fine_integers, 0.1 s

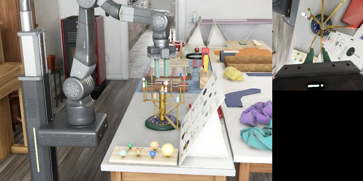R 473 -175 1041, 0 0 -100, 90 44 0, 27. Camera 566 -1750 1435, -12 95 -28, 99 12 -2
47310,-17515,104115,-16577,-26671,-52,2694

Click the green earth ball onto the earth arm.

45165,-21630,101947,-17849,-25846,-46,2694
